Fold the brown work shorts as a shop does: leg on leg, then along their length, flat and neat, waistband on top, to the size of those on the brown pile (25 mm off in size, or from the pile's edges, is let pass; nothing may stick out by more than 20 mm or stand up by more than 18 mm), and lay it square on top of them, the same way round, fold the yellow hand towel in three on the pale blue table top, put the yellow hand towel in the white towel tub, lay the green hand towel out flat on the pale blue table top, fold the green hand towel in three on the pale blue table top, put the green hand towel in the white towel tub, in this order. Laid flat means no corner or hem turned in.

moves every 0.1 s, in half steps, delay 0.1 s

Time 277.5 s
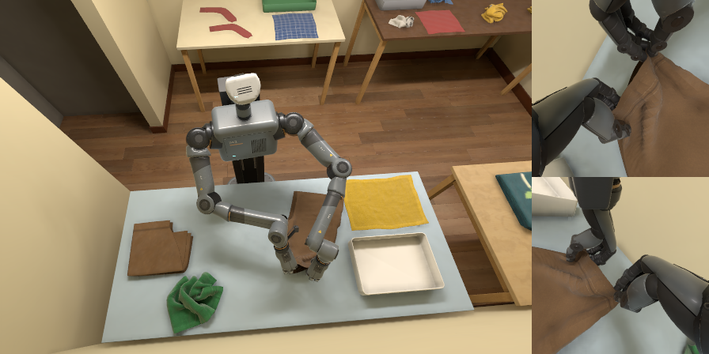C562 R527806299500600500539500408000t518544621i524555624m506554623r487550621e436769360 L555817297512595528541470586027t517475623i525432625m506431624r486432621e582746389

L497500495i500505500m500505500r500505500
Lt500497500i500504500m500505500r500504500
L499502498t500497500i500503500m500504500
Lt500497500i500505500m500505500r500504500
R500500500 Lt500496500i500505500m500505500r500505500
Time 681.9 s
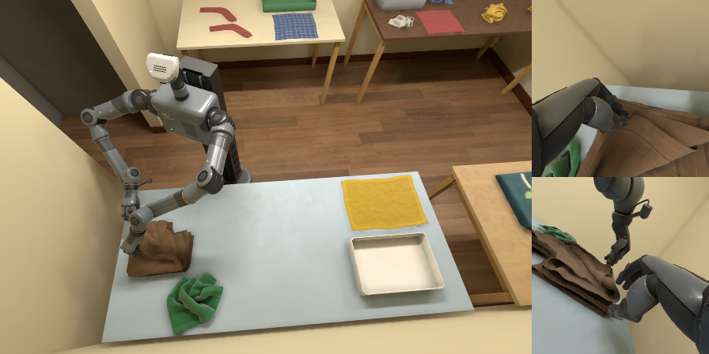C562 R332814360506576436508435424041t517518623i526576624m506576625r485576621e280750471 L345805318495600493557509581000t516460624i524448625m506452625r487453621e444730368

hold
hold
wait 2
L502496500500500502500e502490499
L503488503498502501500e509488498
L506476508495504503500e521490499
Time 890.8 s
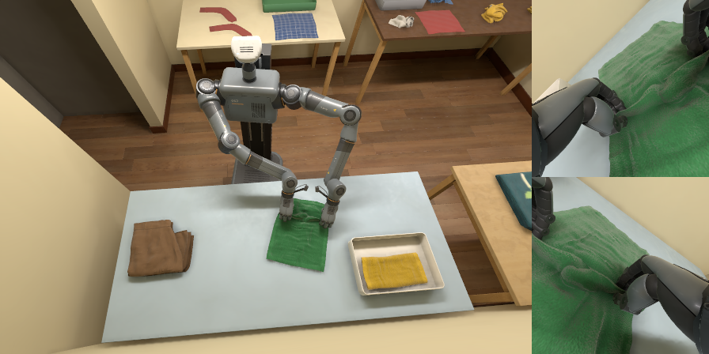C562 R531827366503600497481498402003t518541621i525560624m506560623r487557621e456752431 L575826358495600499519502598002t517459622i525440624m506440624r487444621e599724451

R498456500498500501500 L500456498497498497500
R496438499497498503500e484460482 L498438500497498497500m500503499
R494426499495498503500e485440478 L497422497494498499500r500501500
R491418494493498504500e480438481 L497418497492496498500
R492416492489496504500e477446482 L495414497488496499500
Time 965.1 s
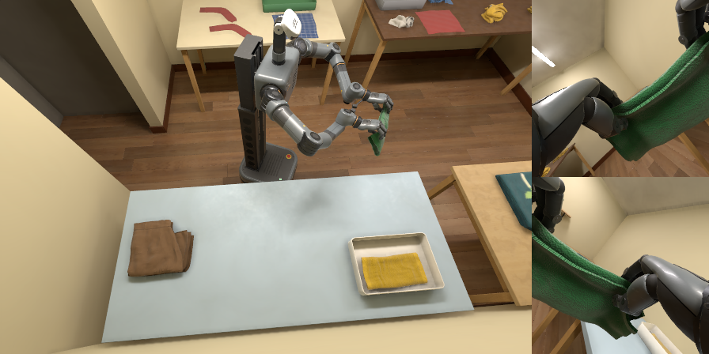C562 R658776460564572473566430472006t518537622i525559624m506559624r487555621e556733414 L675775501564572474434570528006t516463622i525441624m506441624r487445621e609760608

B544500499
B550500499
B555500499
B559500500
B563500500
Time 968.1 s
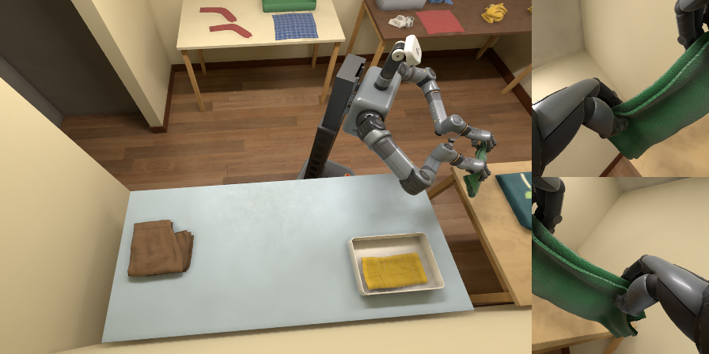C562 R760776392558572462560431461006t517537622i525559624m506559624r487555621e647733366 L784775429558572462440569540006t516463622i525441624m506441624r487445621e739760545

R499500498 L499500498 B512499427
B512499422
B513499419
R496498501 B513499418
L498498500 B513499417
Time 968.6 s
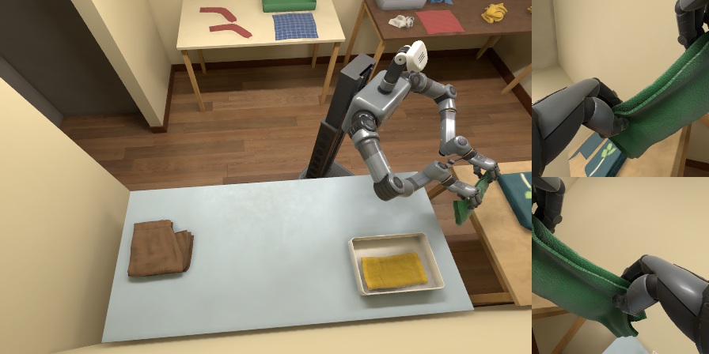C562 R733776355545572447547431445006t517537622i525558624m506559624r487555621e615733361 L766775383545572447453569555006t517463622i525441624m506441624r487445621e755760506

B513499417
B513499419
B513499422
B512499425
Lr500501500 B511499431
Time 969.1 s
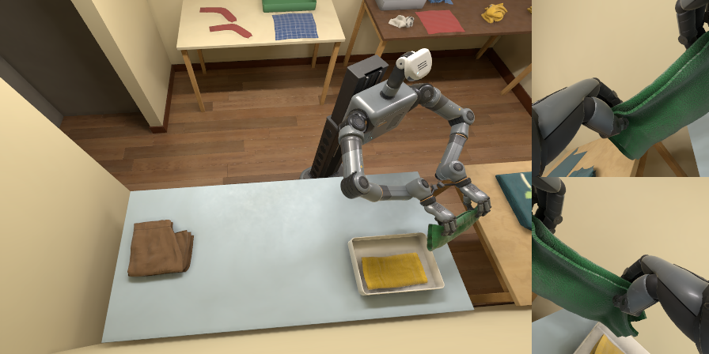C562 R692776325527572436529431434006t516537622i525558624m506559624r487555621e583733366 L733775342528572436472569566006t517463622i525441624m506441624r487445621e759760463

B510499437
L501498504 B509499444
R502500500 B508499451
B507500459
Lm500503499 B505500468
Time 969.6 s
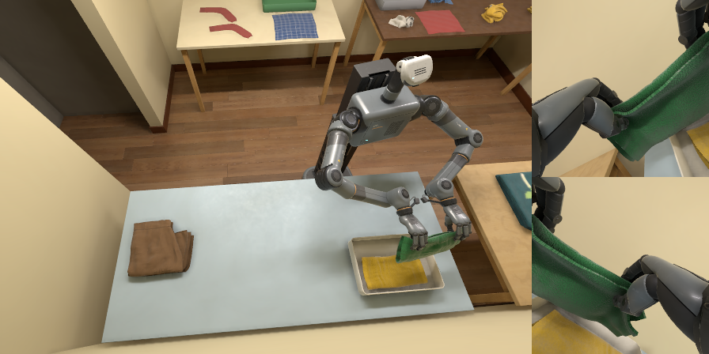C562 R659777312513572432513431429006t516537622i525558624m506560624r487555621e562733375 L702775320513572432487569571006t518463622i525441624m506441624r487446621e754760434

R503498503 B504500477
L503498503 B502500486
R504498501 Lm500503499
L503500503
hold
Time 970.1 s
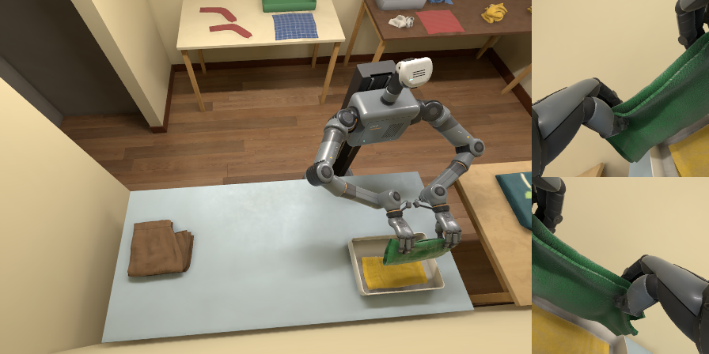C562 R649777310508572431509431429006t516537622i525558624m506560624r487555621e558733378 L692775315509572431491569572006t518463622i525441624m506441624r487446621e753760428

hold
hold
hold
hold
hold
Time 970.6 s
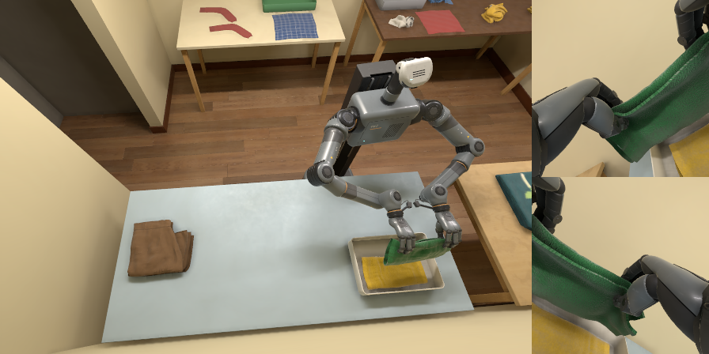C562 R650776310508572431509431429006t516537622i525558624m506560624r487555621e558733377 L693775315509572431491569571006t518463622i525441624m506441624r487446621e753760428

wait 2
R499500498 L499500498
R495500495 L495500495
R492502492 L492502490
R489502487 L489502485
R484504482500502500500 L484504480500502500500
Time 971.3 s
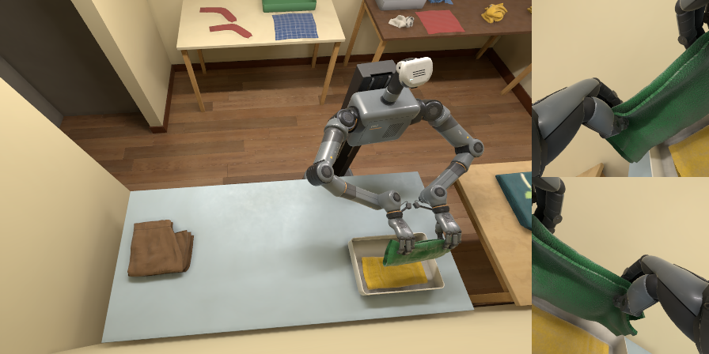C562 R648777308508572431509431429006t516537622i525558624m506560624r487555621e557733378 L691776313509572431491569571006t518463622i525441624m506441624r487446621e751760426

R481508477 L483506476
R480512473 L480508471
R476512470500502500500 L477512468500502500500
R475514467 L477516466
R477518468500502498500e498502501 L479518464500502500500
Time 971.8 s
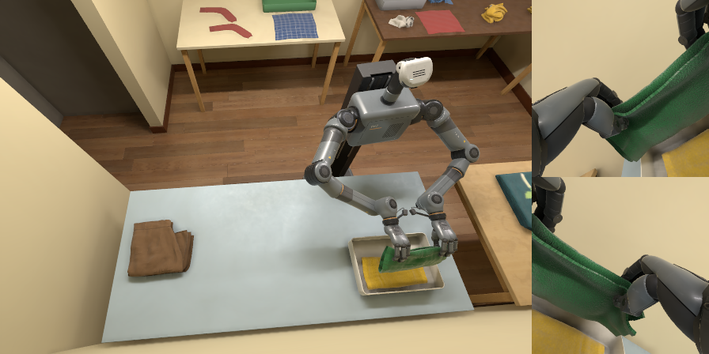C562 R642780300507572431508431428006t516537622i525558624m506560624r487555621e555734379 L686779305508572431492569572006t518463622i525441624m506441624r487446621e744763420

R479522468e505504497 L481522467500502500500
R482522469500502500500 L482522469
R486526470 L484524470498502501500
R488528471498502500500 L488526471e475504482
R488532471 L490532471500502500500
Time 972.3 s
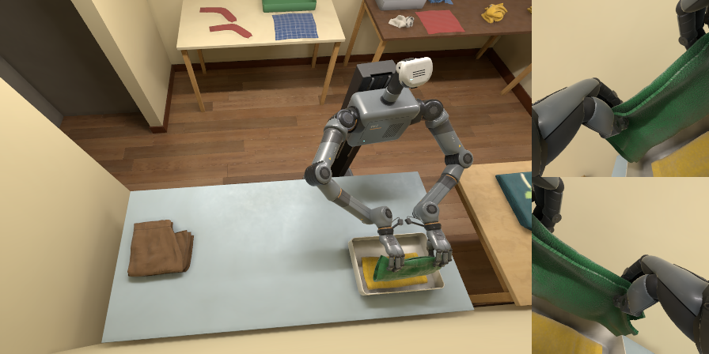C562 R638787291506572431507431428006t516537622i525558624m506560624r487555621e557737378 L681785296506572431493570571006t518463622i525441624m506441624r487446621e737765414

R490536471 L491536469
R491542475 L492542472
R493542478 L493542476
R495540485502502500500e517516496 L495542485500502500500
R499540496e515514497 L497542493502502500500
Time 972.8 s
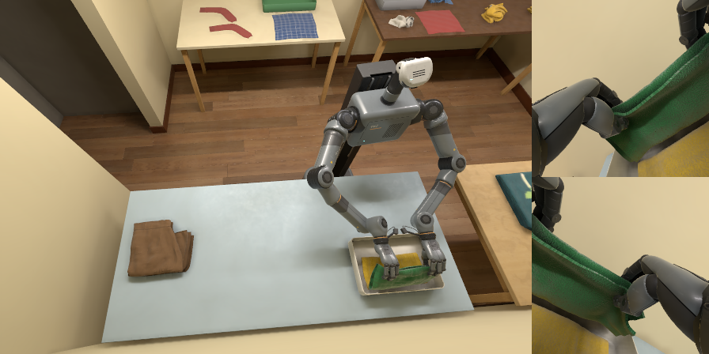C562 R635798285506572431506431428006t516537622i525558624m506560624r487555621e561743377 L679796289506572431494569572006t518463622i525441624m506441624r487446621e729769411

R500538510504500501500e506512499 L499540506506500501500
R497538522508500500500 L497538520508500500500
R498534528510500500500 L498536528510500500500
R497534530512500501500 L499534533510500500500e513504513
R497530530512500501500 L497530530510500500500
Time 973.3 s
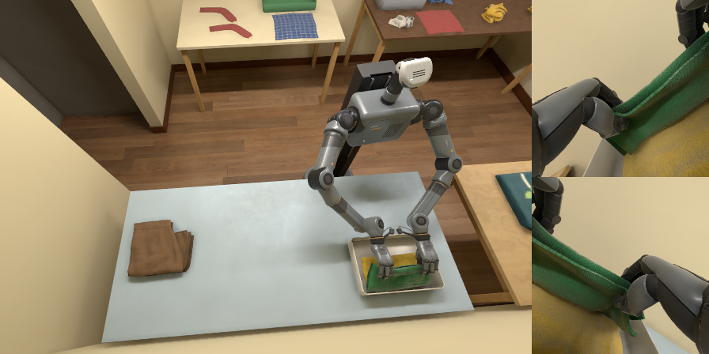C562 R635809290505577437506436423006t516536622i525558624m506560624r487555621e561746378 L678807294505577436494564577006t518463623i525441624m506442624r487446621e729772413

R498526528512500501500 L500528529512500501500
R498524524512500503500 L498526526512500501500i500505499
R497520522510500502500 L497518522510500500500
R497516520508500500500 L498514518508500502500t500492498m500503499
R499510514 L501512515506500501500
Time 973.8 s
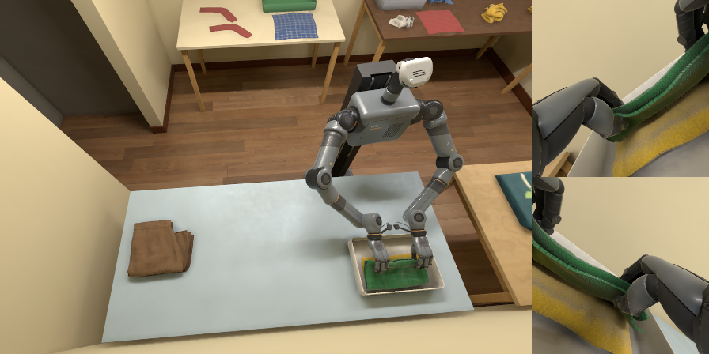C562 R634815297505583444507444417006t516536622i524558624m506559624r487555621e559747379 L678813301505583444493556583005t518464623i524442625m506442624r487446621e732773416

R500506508504500501500 L500508510m500503499
R501504506 L501504506502500500500t500491497i500505498m500504499r500501500
hold
hold
hold
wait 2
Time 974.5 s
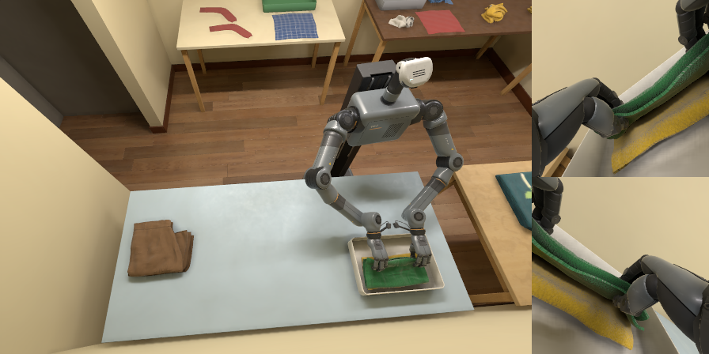C562 R634816299504584446507446416006t516536622i524558624m506559624r487555621e558747379 L678815302504584446493555584005t518464623i525442624m506442625r487447621e732773417

L498498500
hold
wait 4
R500500502502500500500 L500500502502500499500t500492498m500503499
R499500504504500499500 L499502504506500499500t500493498i500504499
R499498504506500499500 L501500504506500501500
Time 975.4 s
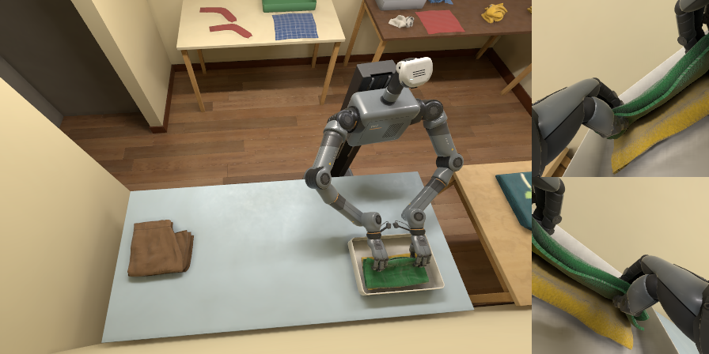C562 R634816299504585447507447416006t516536622i524558624m506559624r487555621e558747379 L677815302504585447493553585005t518464623i525442624m506442625r487447621e732773416

R499500506510500500500t502504500i500498500m500499500r500502500 L501500506508500502500t500496499i500502499m500501499r500498500
R500500508512500501500t501498500i500502500m500502500r499506500e499486498 L501500506512500501500t499500500i500499500m500498500r499494500
R500500508512500501500t501492501i501508501m500507501r499511500e501484496 L501500506512498501500t499508500i501492500m500491500r499490500
R501500506512500501500t501495501i500505501m500503501r499506500e499484498 L500500508512500501500t499504500i500497500m500497500r499493500
R501500506514500501500t500491501i501508500m500507500r499508500 L500500508514500501500t499509500i501493500m500493500r499491500
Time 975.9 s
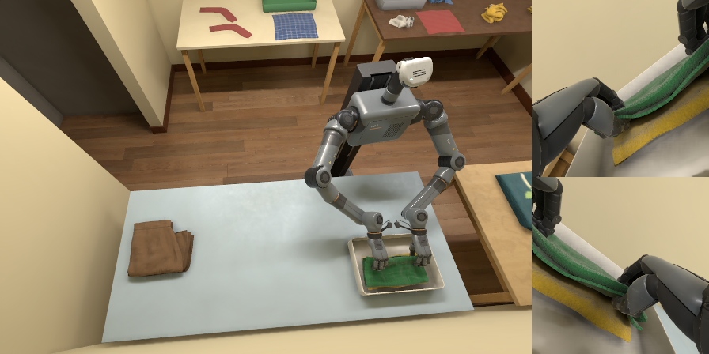C562 R634816301504590456507456411017t517530623i525564625m506564625r486563621e558743379 L677815304504590456493544589016t517469623i525436624m506436625r486439621e733770415

R500500508514500501500t500497501i500502500m500502500r500503500 L501500506514500501500t500503500i500498500m500498500r500496500
R498500508514500501500t500493500i501507500m500507500r499507500 L499500506514500501500t500507500i501493500m500493500r499492500
R499500506514500501500t500499500i500501500m500501500r500502500 L499500506514500501500t500502500i500498500m500498500r500497500
R499498504514500501500t500494500i501506500m500506500r499506500 L499498506514500501500t500507500i501494500m500493500r499493500e503482488
R501500506514500501500t500499500i500501500m500501500r500501500 L501498506514500501500t500502500i500498500m500498500r500498500
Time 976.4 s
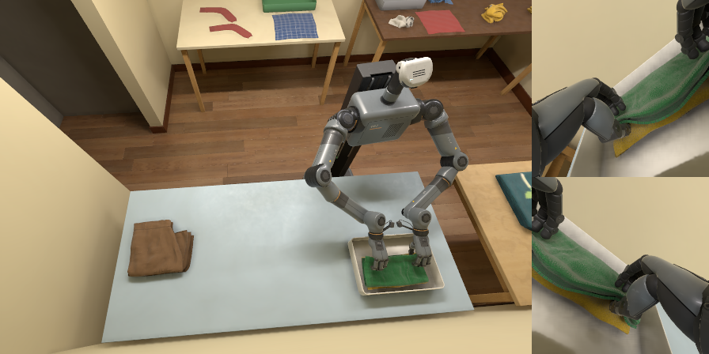C562 R634817303503595469508468405030t517523624i526570625m506570625r485570621e557740379 L677816307502595468492532595029t517476623i526430625m506430625r485430621e734767413

R501500506514500501500t500494500i501506500m500506500r499506500 L501500504514500501500t500507500i501493500m500493500r499493500
R501500506514500501500t500499500i500501500m500501500r500501500 L499500504514500501500t500502500i500498500m500498500r500498500
R499500506514500501500t500494500i501506500m500506500r499506500 L499500506514500501500t500507500i501494500m500494500r499494500
R499500506512500501500t500499500i500501500m500501500r500501500 L498500508512500501500t500502500i500498500m500498500r500498500
R500500508512500501500t500494500i501506500m500506500r499506500 L498500508512500501500t500507500i501493500m500493500r499493500
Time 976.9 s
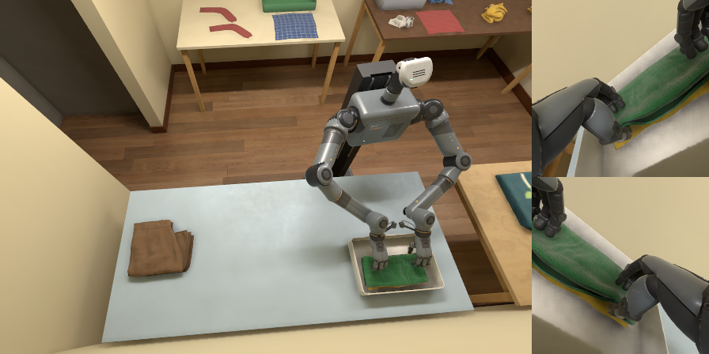C562 R634817305502598481508481402042t517518624i526576625m506576625r485576621e558737378 L677816309502598481492519598043t516483623i526423625m506423625r485423621e734764411

R500502508512500503500t500499500i500501500m500501500r500501500 L498500508512500501500t500502500i500498500m500498500r500498500
R498502508510500502500t500494500i501506500m500506500r499506500e502486499 L500500508510500500500t500507500i501494500m500494500r499494500
R498502508508500502500t500498500i500501500m500501500r500501500e502486499 L500500508508500500500t500502500i500499500m500499500r500499500
Rt500493500i501506500m500506500r499506500 Lt500507500i501494500m500494500r499494500
R501500504502500500500t500489500i501510500m500510500r499510500 L500500502502498500500t500511500i501490500m500490500r499490500
